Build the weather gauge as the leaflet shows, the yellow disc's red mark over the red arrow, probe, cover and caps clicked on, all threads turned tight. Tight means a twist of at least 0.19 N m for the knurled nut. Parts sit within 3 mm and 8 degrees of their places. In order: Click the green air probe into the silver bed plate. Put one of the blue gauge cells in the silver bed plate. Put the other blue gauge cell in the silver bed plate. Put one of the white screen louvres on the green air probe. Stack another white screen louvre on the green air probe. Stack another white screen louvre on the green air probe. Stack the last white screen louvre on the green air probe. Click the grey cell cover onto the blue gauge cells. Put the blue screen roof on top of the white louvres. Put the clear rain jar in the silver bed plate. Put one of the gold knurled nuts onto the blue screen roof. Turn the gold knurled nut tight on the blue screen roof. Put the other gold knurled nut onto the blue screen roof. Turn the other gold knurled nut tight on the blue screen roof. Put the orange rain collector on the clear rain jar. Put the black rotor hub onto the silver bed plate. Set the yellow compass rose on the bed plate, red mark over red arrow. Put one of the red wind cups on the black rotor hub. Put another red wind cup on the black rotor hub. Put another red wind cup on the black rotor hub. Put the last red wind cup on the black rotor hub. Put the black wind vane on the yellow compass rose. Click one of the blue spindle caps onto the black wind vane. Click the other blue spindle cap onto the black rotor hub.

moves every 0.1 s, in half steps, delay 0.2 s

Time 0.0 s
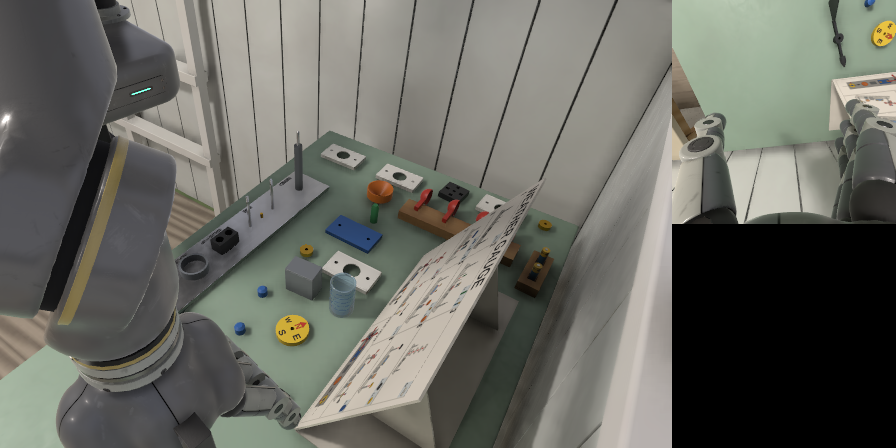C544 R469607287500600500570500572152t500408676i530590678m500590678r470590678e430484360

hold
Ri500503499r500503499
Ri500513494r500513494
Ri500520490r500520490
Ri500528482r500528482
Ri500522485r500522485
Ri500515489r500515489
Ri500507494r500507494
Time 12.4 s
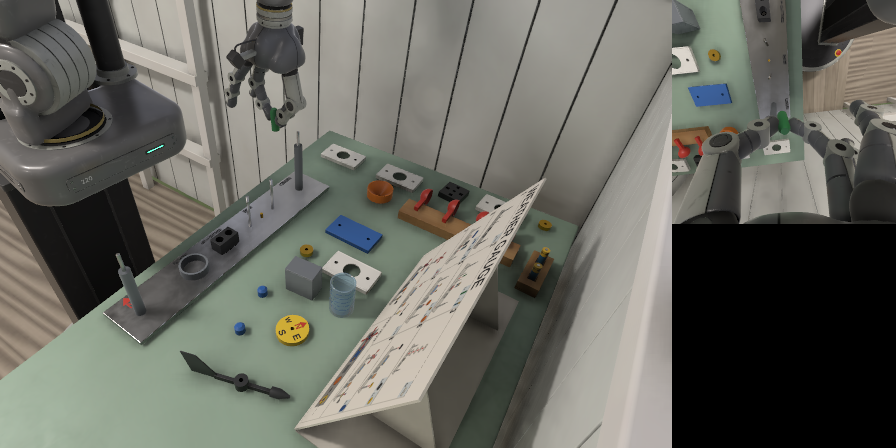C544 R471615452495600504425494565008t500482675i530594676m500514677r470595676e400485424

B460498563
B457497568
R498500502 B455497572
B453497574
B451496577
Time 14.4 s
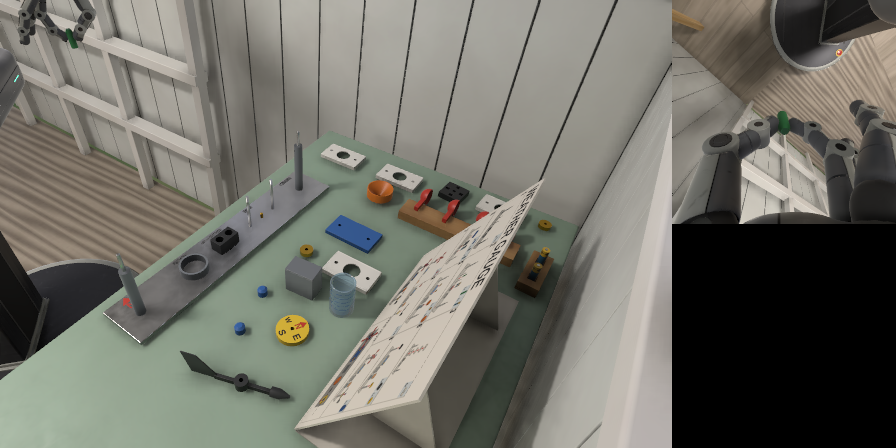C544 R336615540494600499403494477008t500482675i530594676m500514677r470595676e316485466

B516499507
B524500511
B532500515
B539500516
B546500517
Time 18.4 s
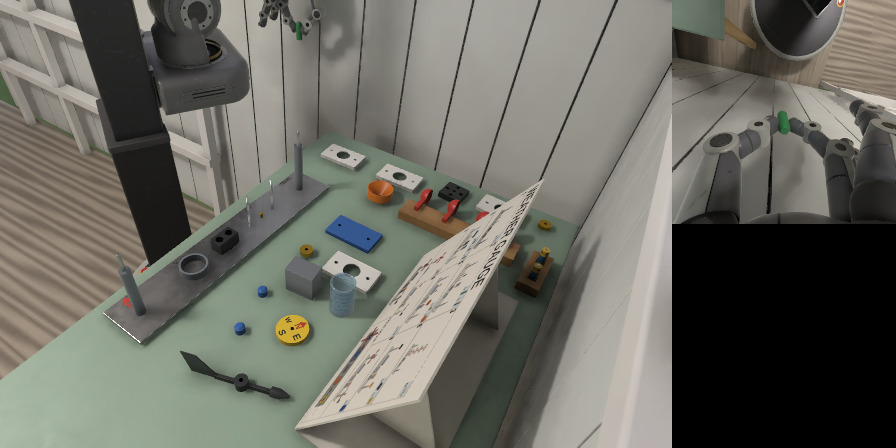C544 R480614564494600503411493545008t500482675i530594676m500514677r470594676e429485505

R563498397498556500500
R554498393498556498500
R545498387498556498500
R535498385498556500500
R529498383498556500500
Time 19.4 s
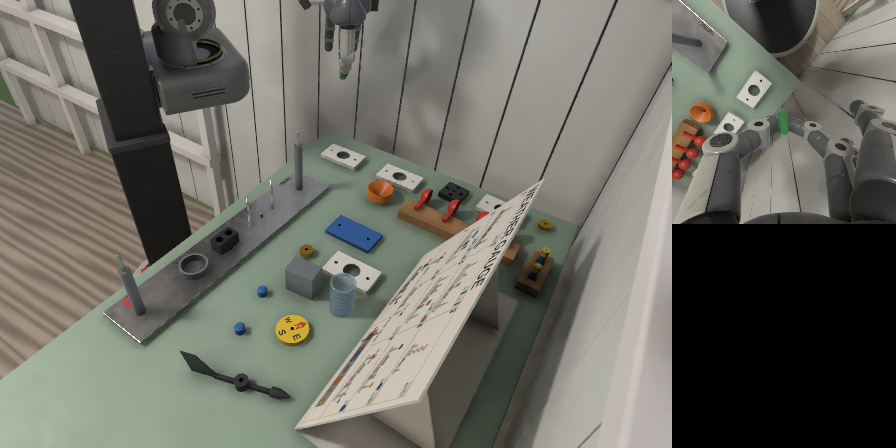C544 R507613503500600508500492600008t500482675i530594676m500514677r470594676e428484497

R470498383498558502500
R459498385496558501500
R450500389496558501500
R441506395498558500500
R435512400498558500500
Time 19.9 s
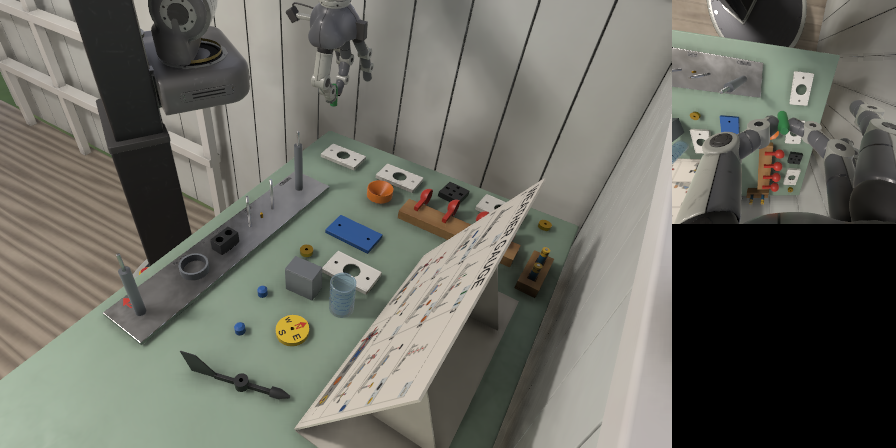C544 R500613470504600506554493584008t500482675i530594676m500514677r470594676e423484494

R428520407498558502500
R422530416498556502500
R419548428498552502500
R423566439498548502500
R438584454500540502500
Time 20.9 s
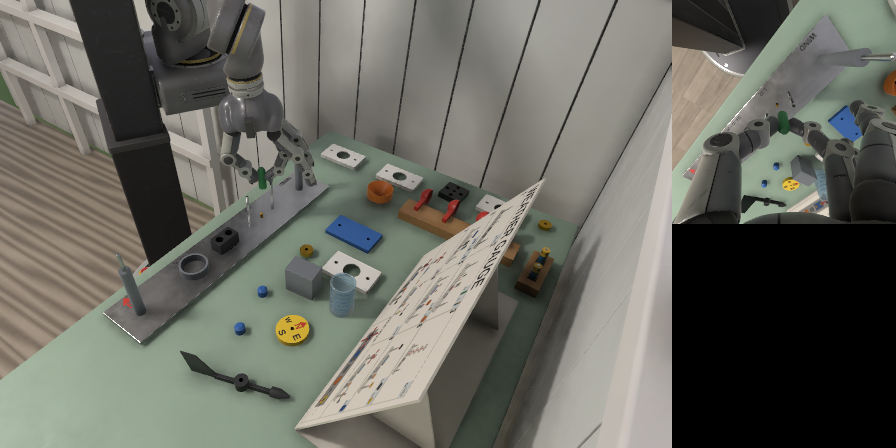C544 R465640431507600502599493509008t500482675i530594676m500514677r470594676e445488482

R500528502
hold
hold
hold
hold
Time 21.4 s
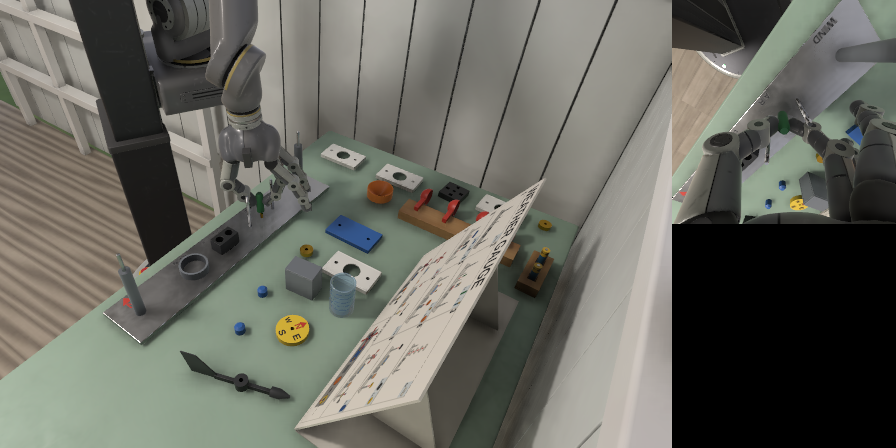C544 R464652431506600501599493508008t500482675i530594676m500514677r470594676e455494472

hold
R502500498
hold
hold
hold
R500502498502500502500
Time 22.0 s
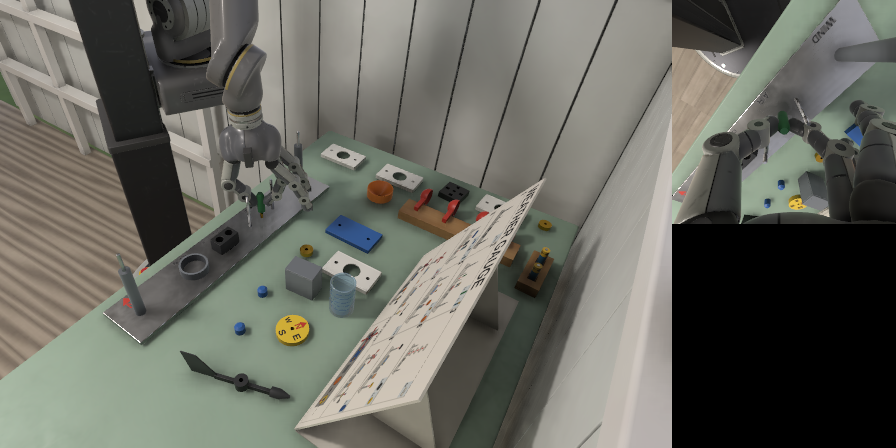C544 R465652431507600501599493508008t500482675i530594676m500514677r470594676e455494472

R501504494505500503500
R503508495
R501510494
R500508498
R502508502
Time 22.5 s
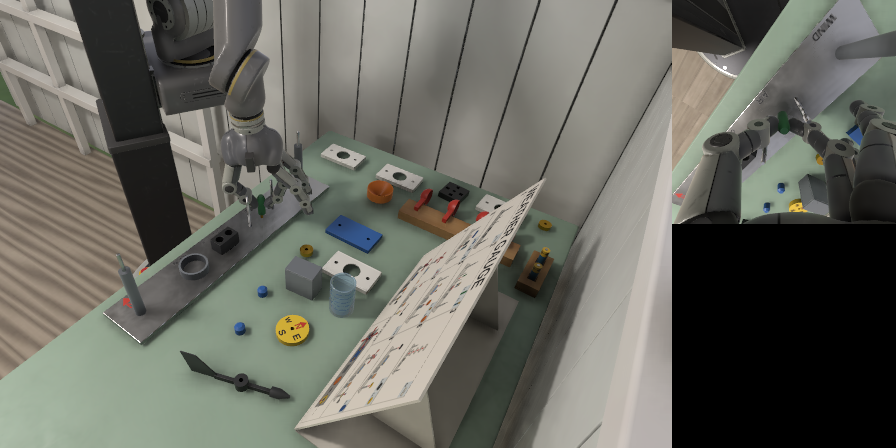C544 R465654429505600503600495508008t500482675i530594676m500514677r470594676e457495470

hold
hold
hold
R500508502
R500512502
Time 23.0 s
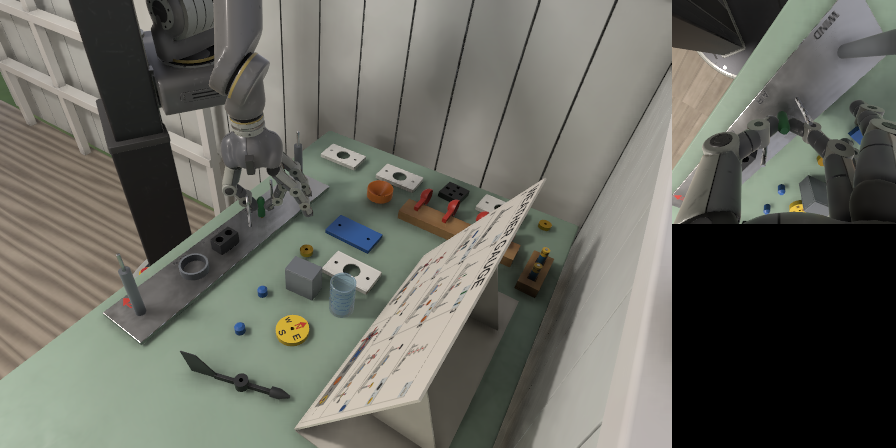C544 R465654429505600503600495508008t500482675i530594676m500514677r470594676e458496469

R500516502
R502520502
R502518502
R502510502t500523489m500465481
R502504502
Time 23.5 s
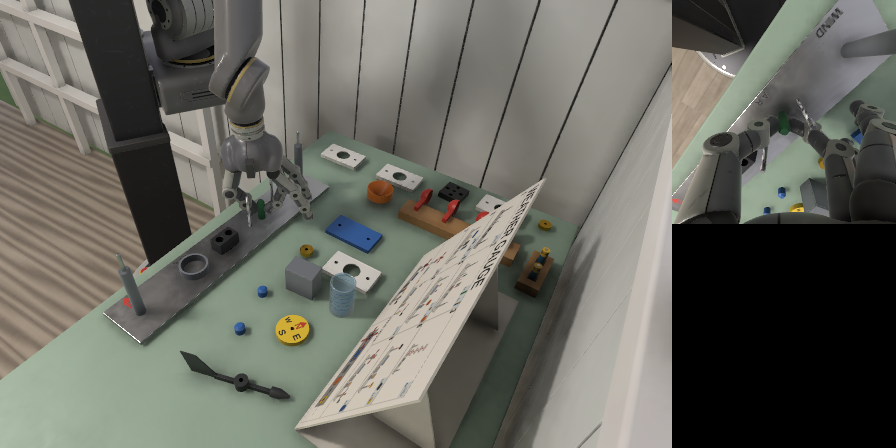C544 R465656429505600503600495508008t500482675i530594676m500514676r470594676e459497467

R502498502
R500496502
hold
hold
Rt500518492m500472486
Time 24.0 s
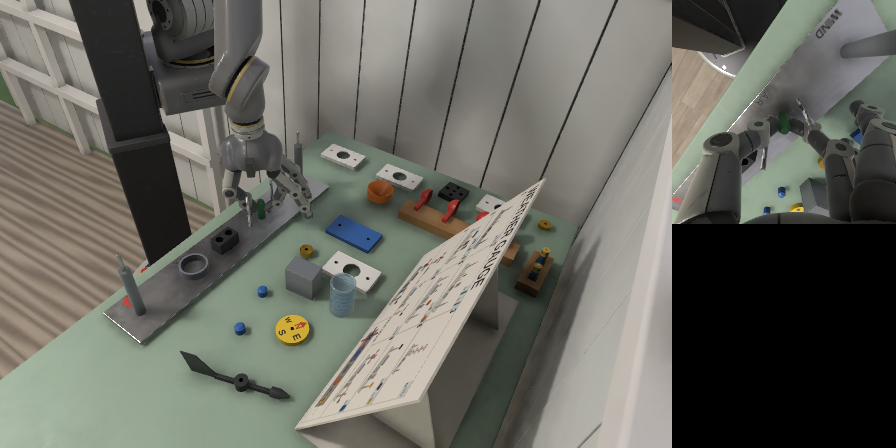C544 R465656429505600503600495508008t500482675i530594676m500514677r470594676e458497468

R500496500t500506498m500490497
Rt500499500m500501500
R500498500t500498500m500502500
R500496500t500497499m500503499
R500488500t500497499m500503499
R502464502t500497500i500502499m500504500r500502499
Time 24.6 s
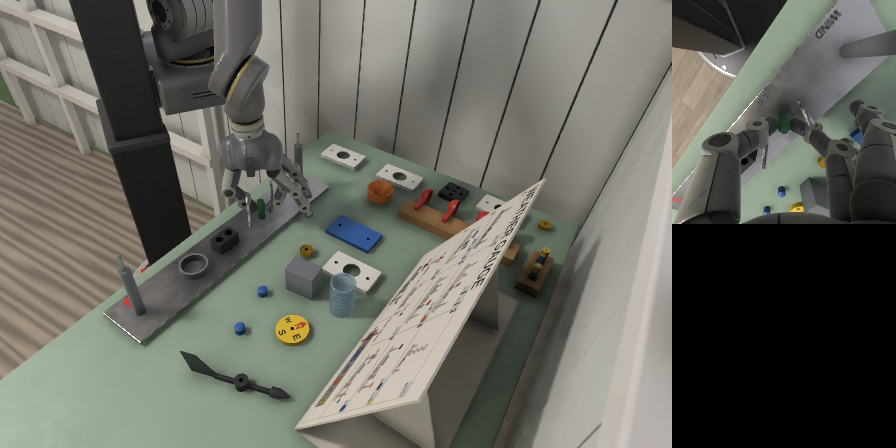C544 R465656429505600503600494508014t500480675i530594676m500517678r470594676e458496468

R504438501500498500500t500501500i500510495m500501500r500510495
R521418496498496500500t500501501i500516492m500500501r500520489
R541406490498492502500t500501501i500521488m500500501
R566412486496488501500t500500501i500516490r500515490
R588424480494484501500i500513490r500512492
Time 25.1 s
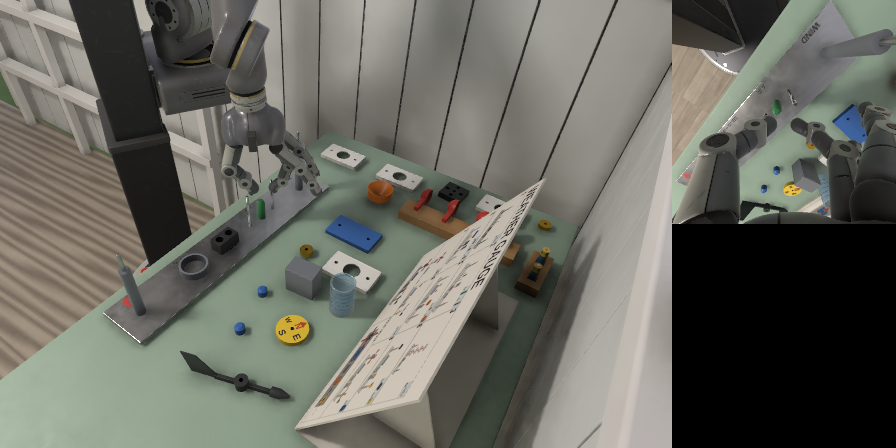C544 R468640429506600502599494510017t500478675i530606670m500519677r470607669e450490479

R603438475492480500500i500509493r500510493
R612450475492480498500r500507495
R614458475492478498500i500504497
R615462478493478496500r500501499
R616464476493478496500
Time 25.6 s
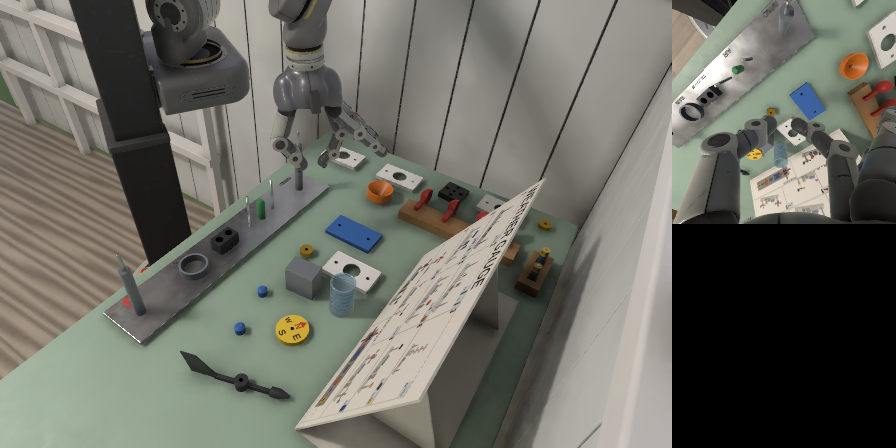C544 R494621423507600496596495528018t500478676i530624658m500520678r470624658e446488488

R616464476491478496500
R616464476491478494500
R614464475491478494500
R612464475491478492500
R614464475493478492500
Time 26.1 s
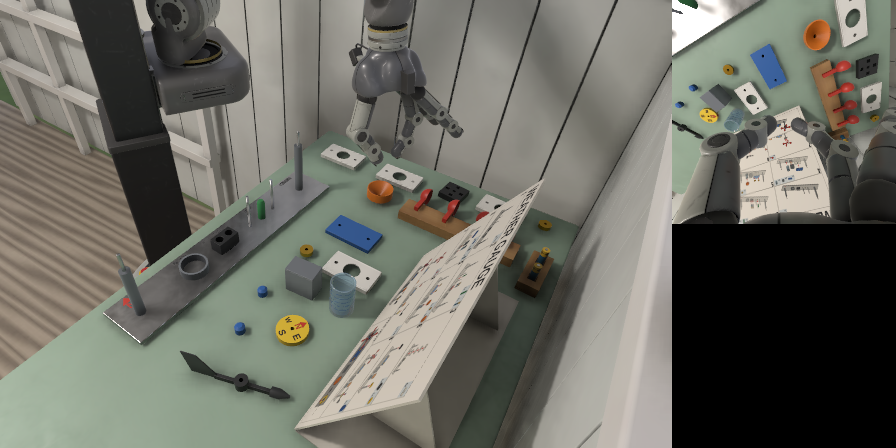C544 R527611416511599490588495548018t500478676i530625657m500520678r470624657e460493487

R614464475493478492500
R614464473491478492500
R614466475491478492500
R614466475493478492500
R616474474494478491500
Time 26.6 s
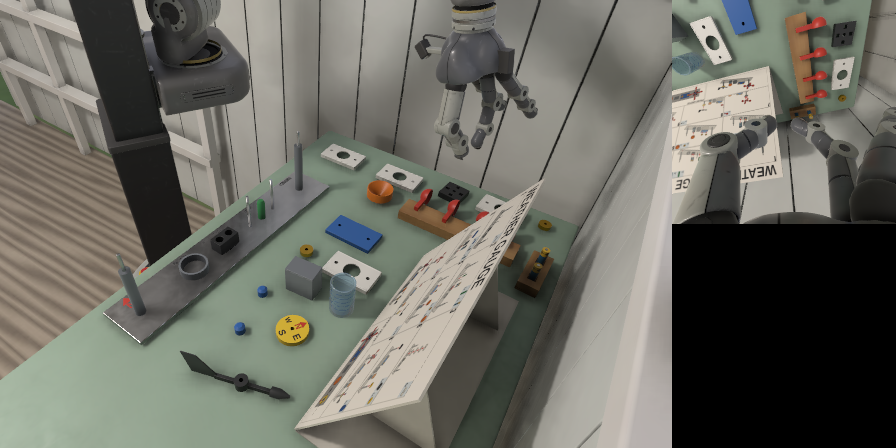C544 R559601409518597487575495566018t500478676i530625657m500520678r470624657e475501482

R616488472492478490500
R612512473494478491500
R606538473494480491500
R585572477496484491500
R561600484498488491500
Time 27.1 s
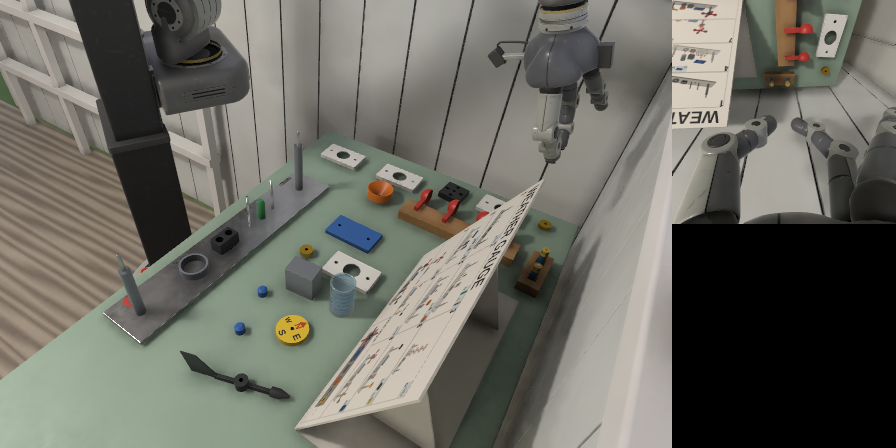C544 R591599403527595487559495580018t500478676i530625657m500520678r470624657e492518472

R535614489497492493500e529554488
R513618495e523540497
R502610498e515532495
R498596498
R496576499
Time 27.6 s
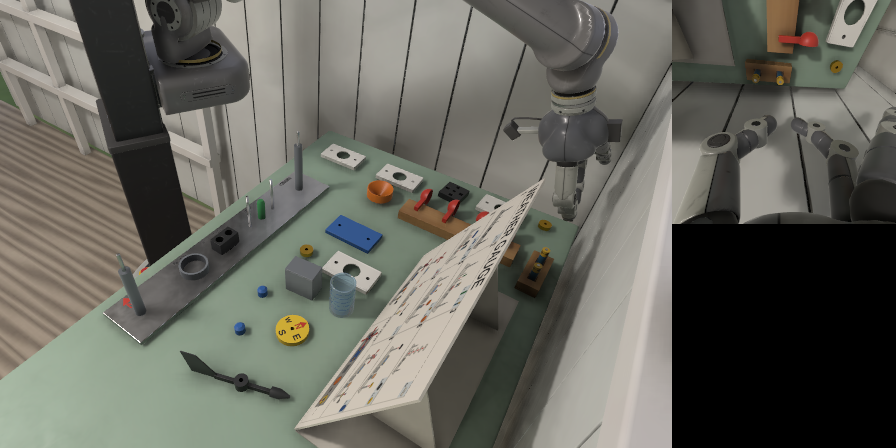C544 R603627400531594488552494585018t500478676i530625657m500520678r470624657e503538464

R496556499
R498530500
hold
hold
hold
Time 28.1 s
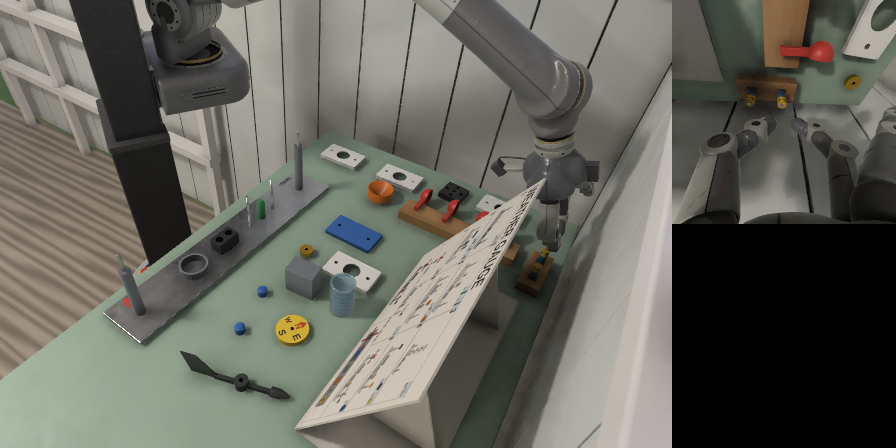C544 R603643400532594487552494585018t500478676i530625657m500520678r470624657e505545463

hold
R498500500
hold
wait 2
R495510503
R493520505498500500500
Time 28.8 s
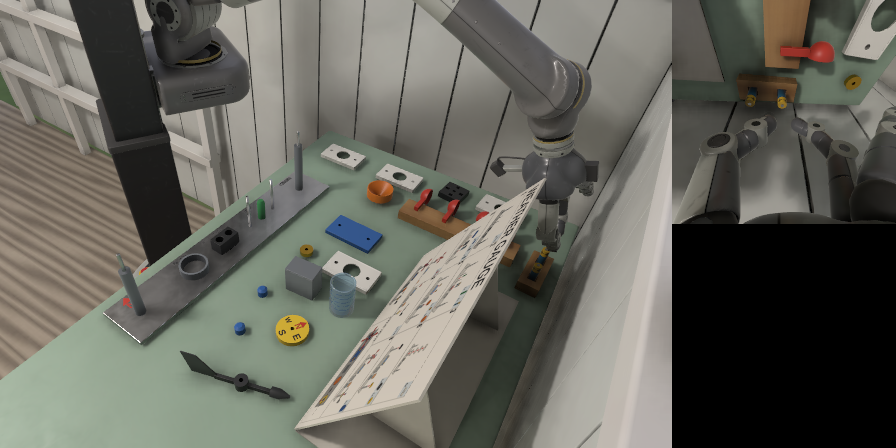C544 R603643400532594487552494585018t500478676i530625657m500520678r470624657e505544463

R495528505
R498532502
R498530500
R500522498t500503500m500497500
R500514500t500505498i500499501m500492497r500499501
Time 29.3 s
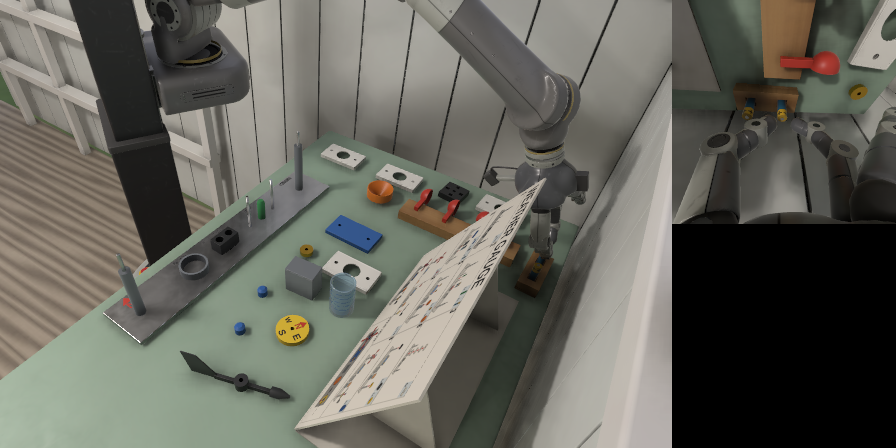C544 R602650401532594486552494585018t500478676i530625657m500520678r470624657e506545463

R498510500t500503500i500499500m500497500r500500499
Rt500506498i500498501m500492497r500499501
Rt500510497i500495504m500486495r500494505
Rt500514494i500494505m500479490r500493506
Rt500521490i500495504m500469483r500493506
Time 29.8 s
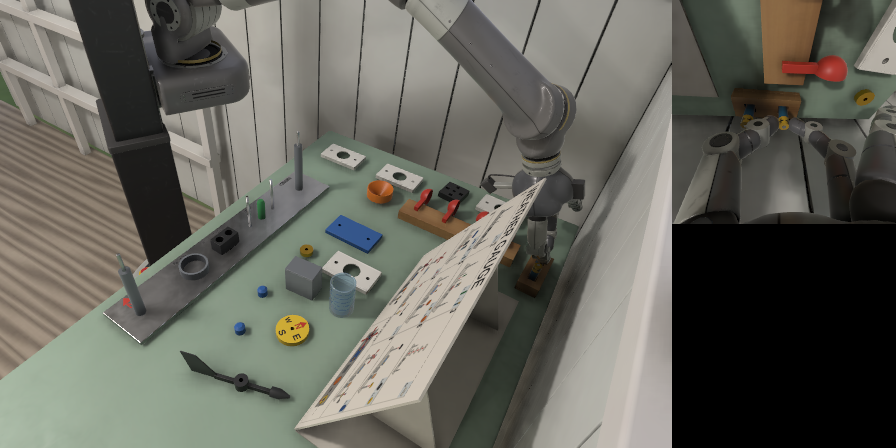C544 R602653400532594486552494585010t500482675i530620661m500515677r470624657e506547462

Rt500523489i500495503m500466481r500492506
Rt500523489i500496503m500465481r500492506
Rt500523489i500497502r500492506
Rr500492505
Rr500494504
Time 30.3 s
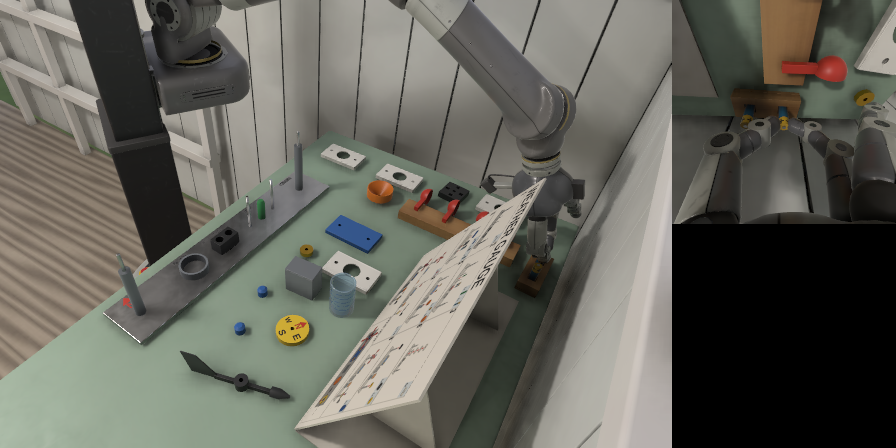C544 R602653400532594486552494585007t500484675i530608670m500514676r470612667e506547462

Ri500499500r500497502
R500494502i500498501r500496502
R500490502i500497502r500498501
R500484500i500495503
R500476500i500496502r500497501
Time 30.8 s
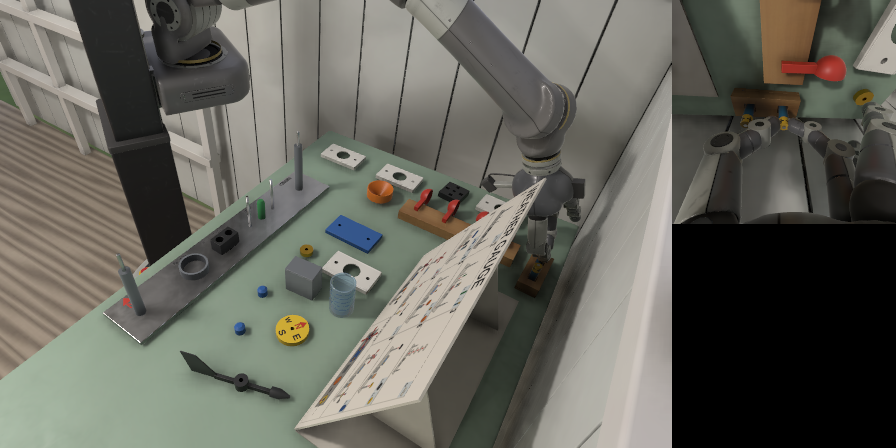C544 R602652400532594486552494585007t500484675i530607671m500514676r470604672e506547462

R500456500
R500434500i500498501
R500410500i500497501r500496502
R500390500r500495502
R498380502502502500500
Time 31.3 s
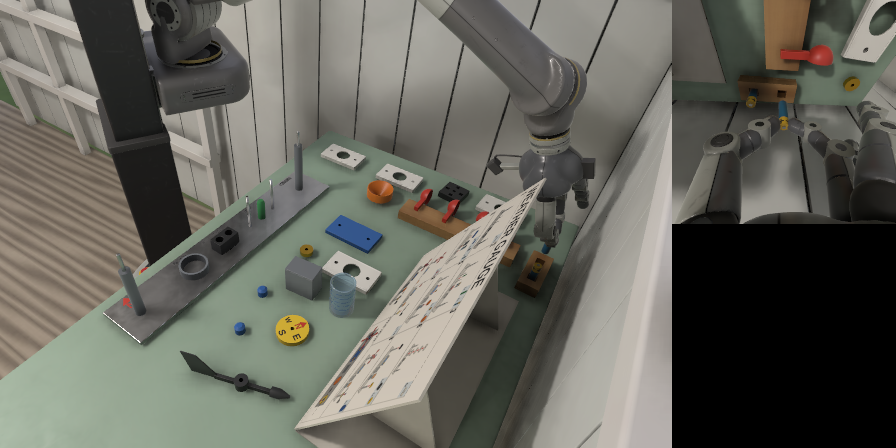C544 R602640400532594486552494585007t500484675i530602673m500514676r470600674e504542464

R493380503502504500500i500496502r500497501
R479382502502508502500
R458390503502516502500
R429412505502528502500e461428547
R405440506502538502500
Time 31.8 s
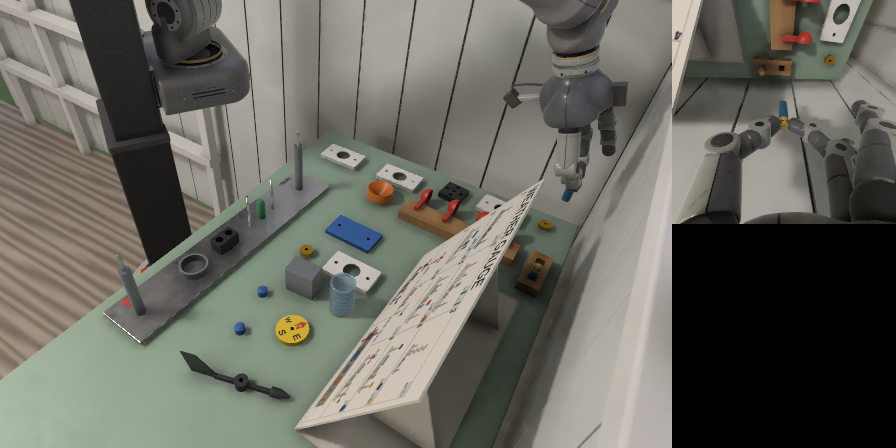C544 R598607400532594485557494582007t500484675i530596676m500514676r470595676e498529467

R390472507503546503500
R382498506505548503500
R380518505505548503500
R382528506503548505500
R382534506503548505500
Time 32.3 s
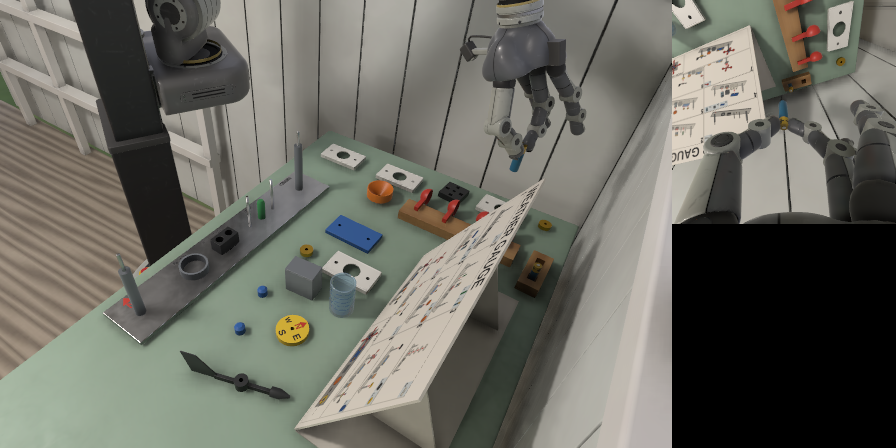C544 R570597402524594477584492554007t500484675i530596676m500514676r470595676e484508481

R384536506503548503500
R385538504504546501500e473480531
R384538506506546501500
R384536506505548503500
R385536504503548503500
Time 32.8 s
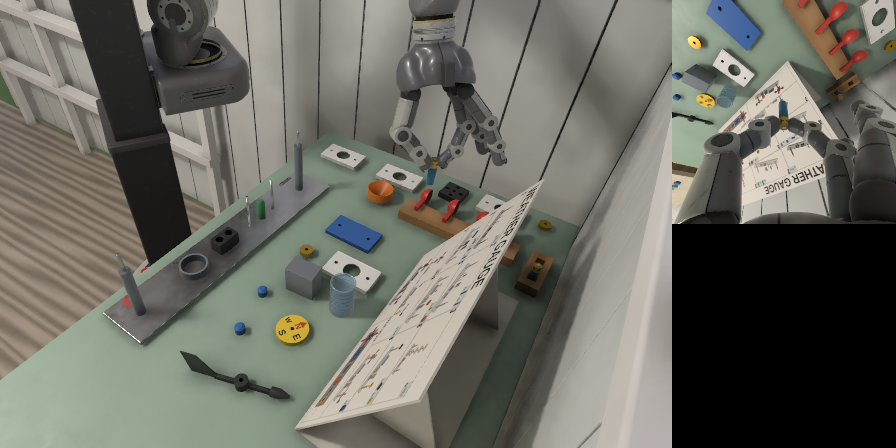C544 R538607403512595473599491512007t500484675i530596676m500514676r470595676e473499490

R384536506504546501500
R384536506504546501500
R385536504502546498500
R387536504502546498500
R385534504504546501500e498498502
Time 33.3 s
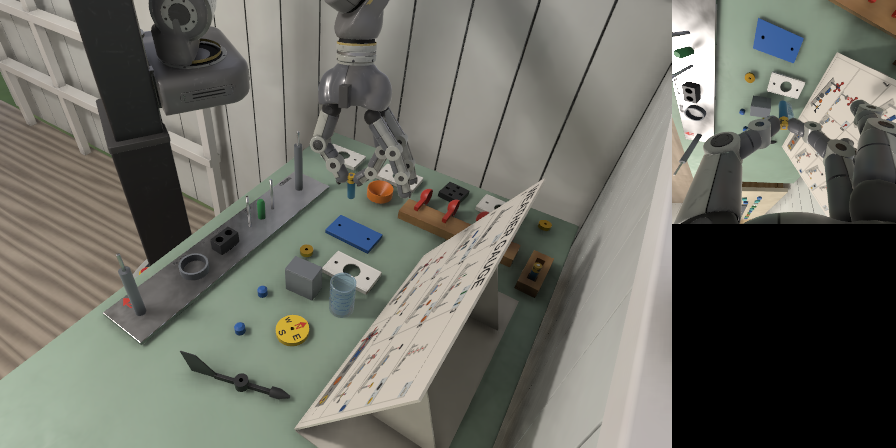C544 R505617404501596473594490467007t500484675i530596676m500514676r470595676e466495494

R385534504504546499500e502500498
R387536504502546498500e500500490
R385536504500546498500e502502482
R387538502500546498500e505504475
R393540504502544498500
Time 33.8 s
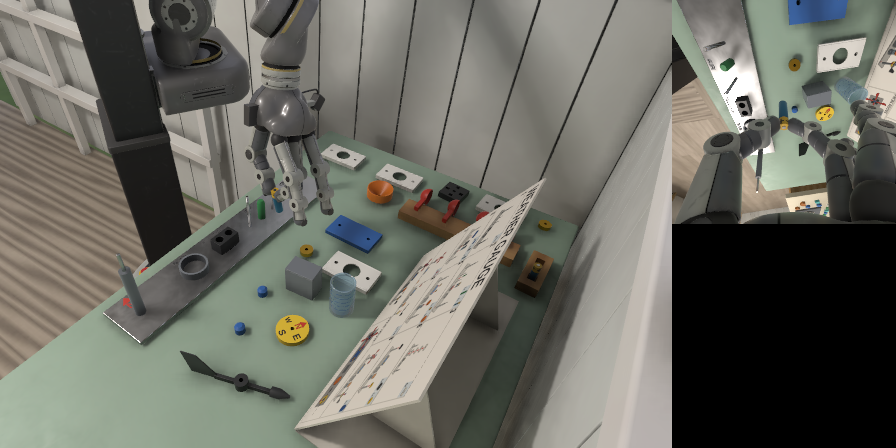C544 R473627405492597478570489429007t500484675i530596676m500514676r470595676e463493493

R409548503502536498500
R430554501500526500500
R461552502500516500500
R485542501
R496524501
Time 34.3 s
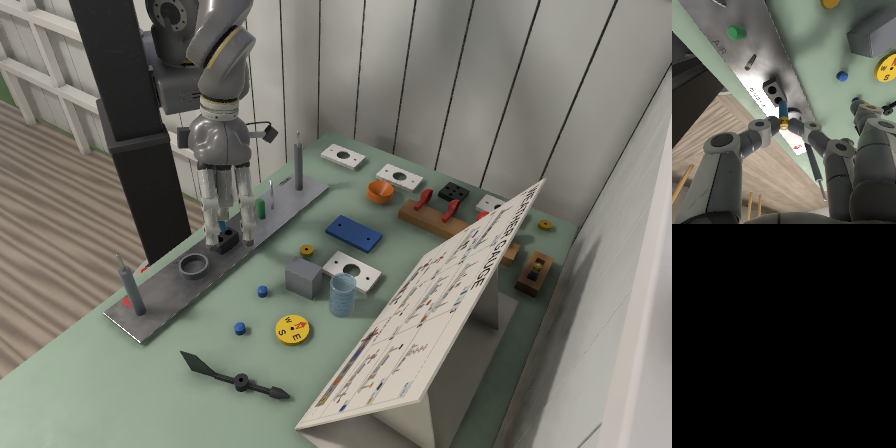C544 R448640406487598483541489410007t500484675i530596676m500514676r470595676e465496482

hold
hold
hold
R500500498502500502500
R498502498505500503500
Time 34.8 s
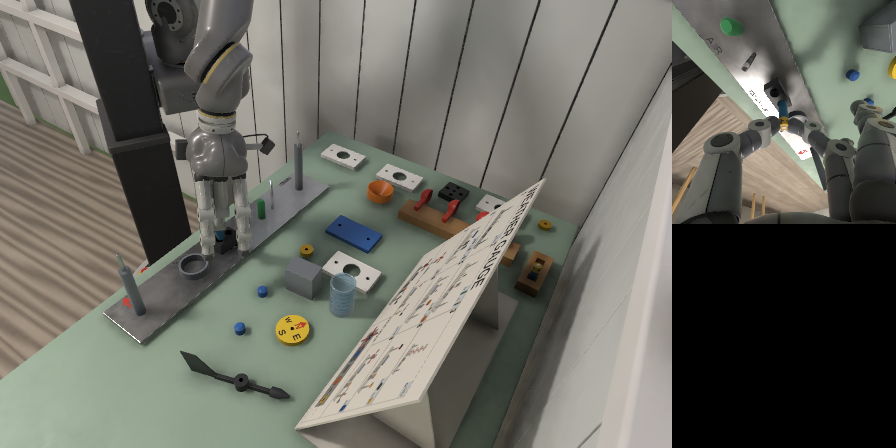C544 R447645406487598483540489409007t500484675i530596676m500514676r470595676e467498476

R498504498
R497504497
R496504499
R498506500500500502500
R503506503496500507500
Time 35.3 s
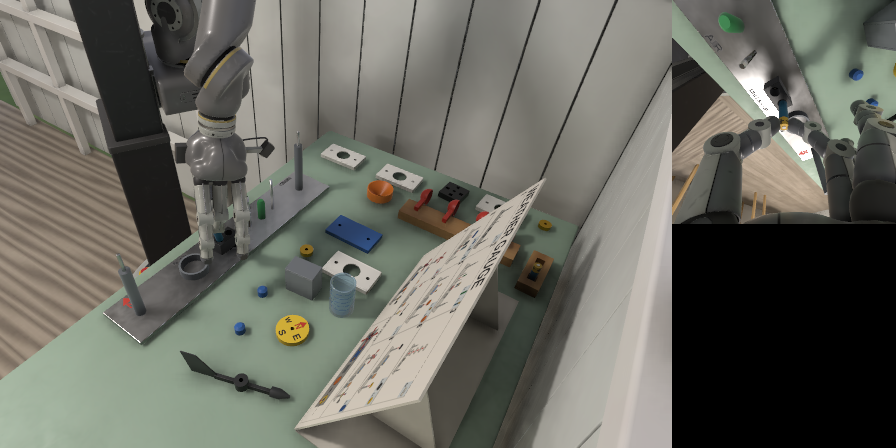C544 R446645406486598485540492409007t500484675i530596676m500514676r470595676e468499475

R509504504493500513500
R507502504
R502502500499500504500
hold
hold
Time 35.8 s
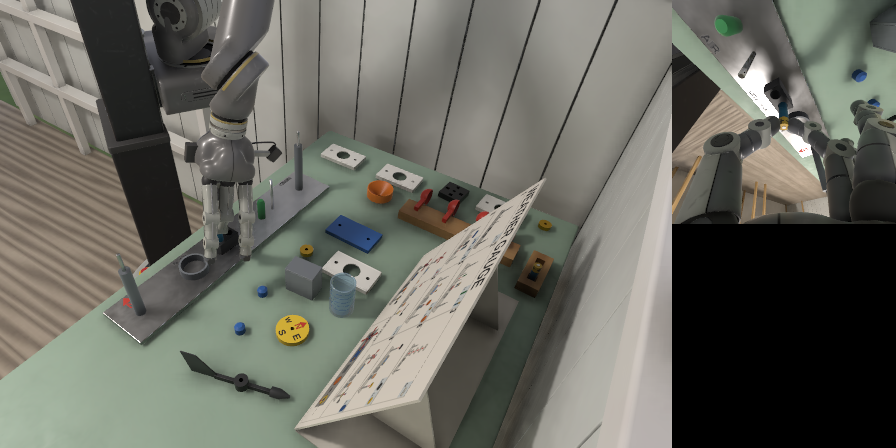C544 R447647406479596482541492409007t500484675i530596676m500514676r470595676e475502478

R502498500
hold
R502502500500500502500
R505506503496500507500
R507510504496500511500
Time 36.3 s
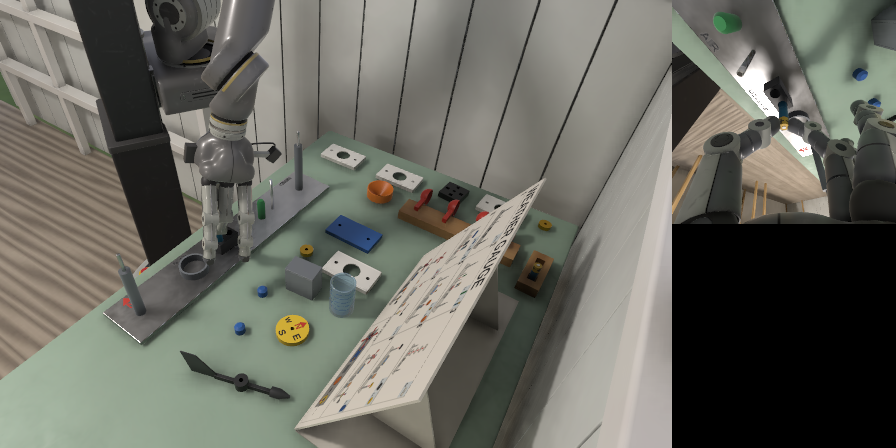C544 R447647406479596482541492409007t500484675i530596676m500514676r470595676e476503478

R505510503496500509500
R504510501496500507500
R500510500
R502510502
R500508500
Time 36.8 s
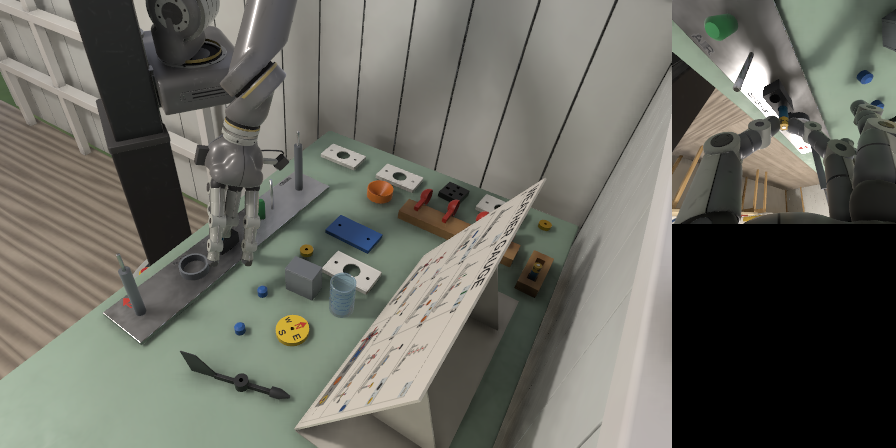C544 R448649406471593479541492409007t500484675i530596676m500514676r470595676e485508482

R500508500
R500510500
R498510500
hold
hold
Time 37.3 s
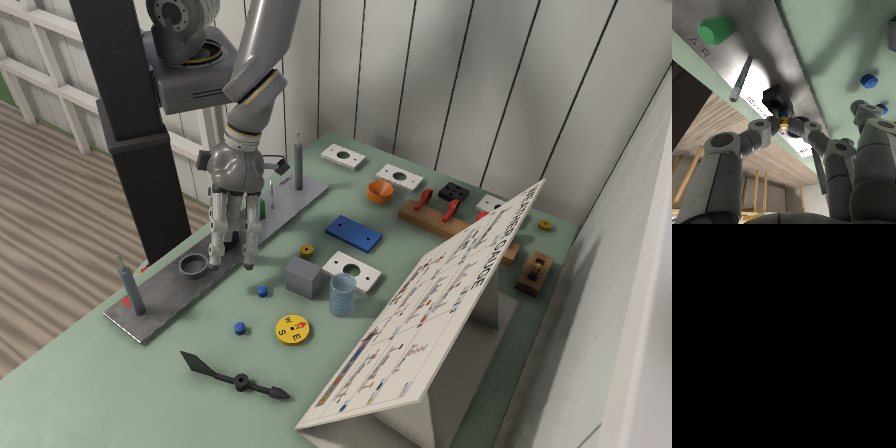C544 R448652406471593479541492409007t500484675i530596676m500514676r470595676e486510480

hold
hold
Rt500512495m500481492
R500500500t500501500m500499500
Rt500498500m500501500
R500502500t500497500m500502500
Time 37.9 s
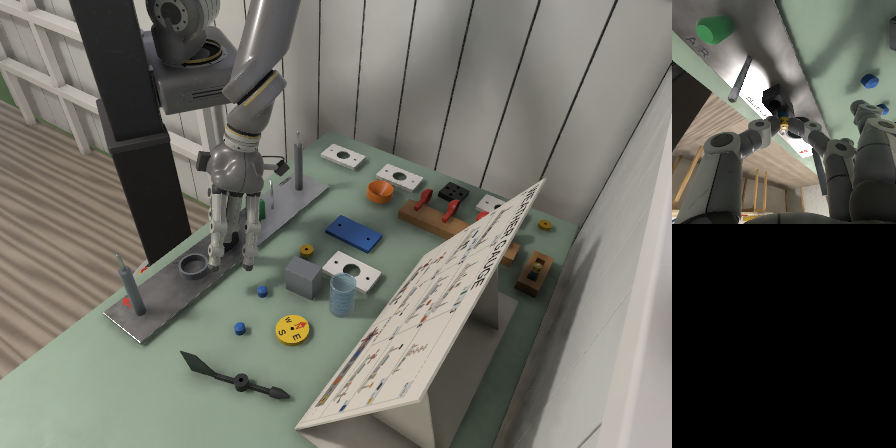C544 R448652406471593479541492409007t500484675i530596676m500514677r470595676e486510480

R500500500t500496500m500502500
R500490500t500500499m500499500
R505464505500498500500t500497500m500502500
R516440512500494500500t500497500i500513493m500504500r500513493
R549436521502480498500t500496501i500517490r500517491
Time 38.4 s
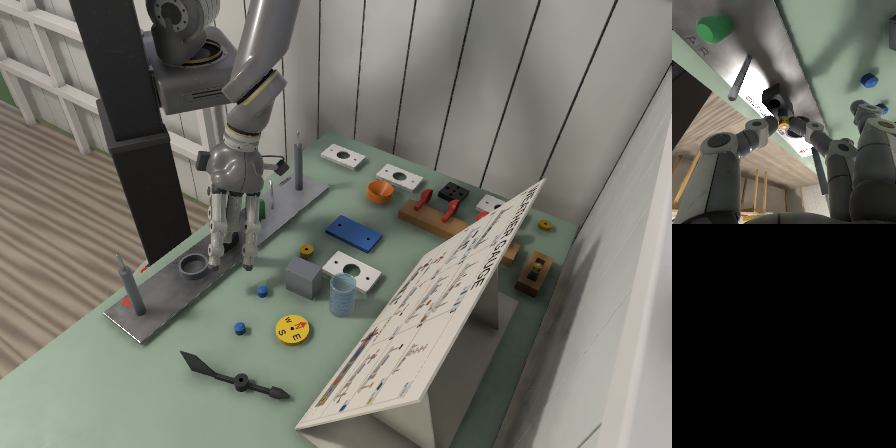C544 R448651406471593479542492409014t500480675i530596676m500517677r470595676e485509480

R586446527504466499500t500496501i500517490m500504501r500517490
R608466529506456501500i500516489r500516489
R620484530506450501500i500513490r500514490e486492546
R623492528506450499500i500509492m500501500e491496531
R623496528508450500500i500505495r500506495
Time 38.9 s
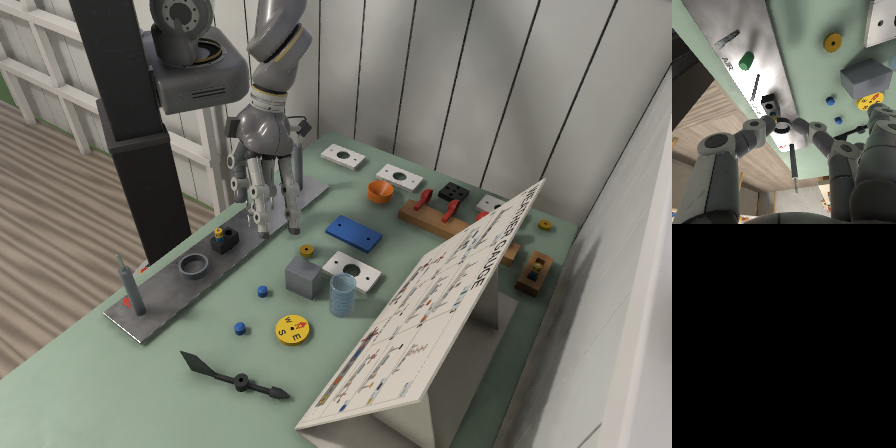C544 R465637412478594475562494422022t500476675i530615665m500522678r470613666e477501498

R623496526508450502500i500503497
R624496524508450500500
R624496524506448499500
R622496522506448501500
R623496518506450501500
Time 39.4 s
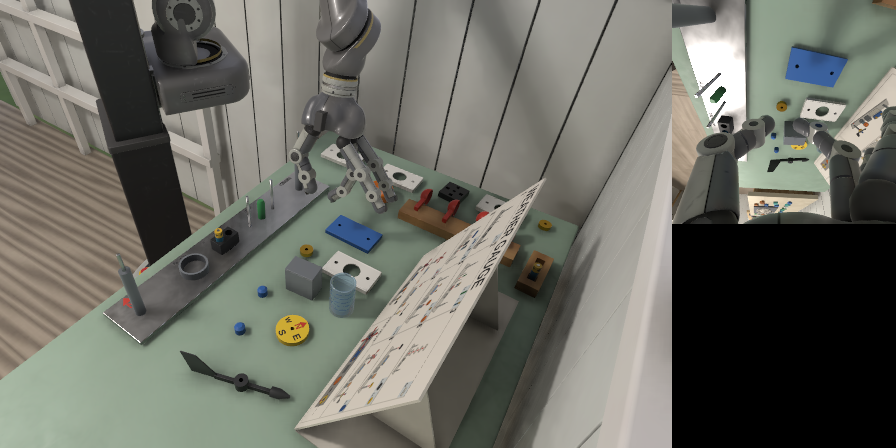C544 R500635420489596474592499460024t500475676i530624657m500523678r470624657e477501503

R626498513508450502500
R625496508505450503500e534526477
R626496504505448503500e538532475
R625496498505448503500e540536466
R623496487503450503500e544542458
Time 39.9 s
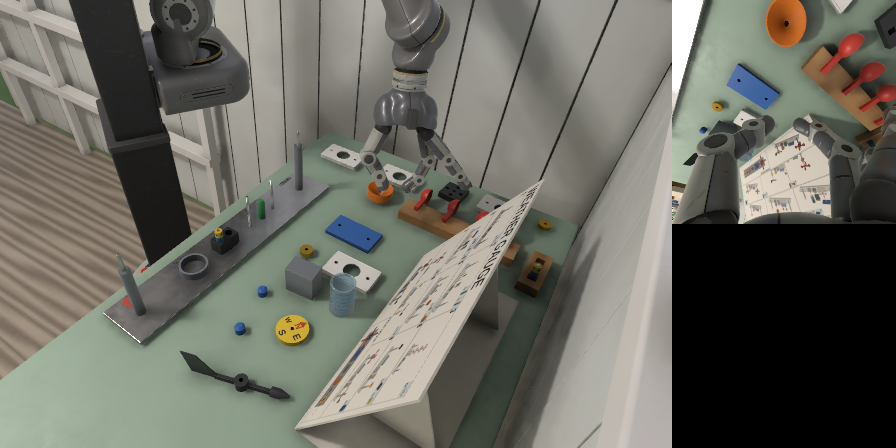C544 R535634425498597476600504509024t500475676i530624657m500523678r470625657e484506499

R624496475503450503500e545550450
R622498467503452503500e547560443
R608500455503456503500e544566440
R595500449502460502500
R582504444500466500500
